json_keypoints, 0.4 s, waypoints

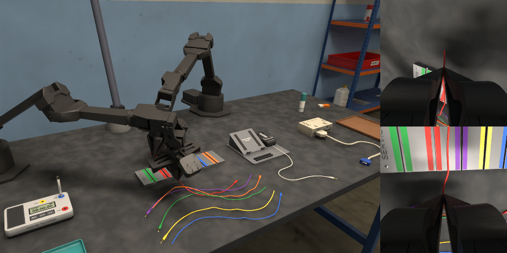R 484 -46 38, -10 21 -97, 12 97 20, 0. L 334 -31 43, 11 -32 -94, -2 94 -33, 0. Camera 1057 -474 539, -70 57 -42, 62 78 3
{"right": {"points": [495.2, -71.0, 154.8, 482.5, -55.6, 36.0, 485.0, -36.2, 39.9]}, "left": {"points": [320.6, 8.1, 155.5, 333.8, -21.3, 39.5, 334.1, -40.3, 46.1]}}

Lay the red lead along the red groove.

{"right": {"points": [501.9, -81.6, 152.1, 487.2, -62.4, 34.1, 489.2, -43.0, 38.7]}, "left": {"points": [326.0, 34.9, 144.8, 336.2, -20.6, 38.4, 335.3, -37.9, 49.4]}}
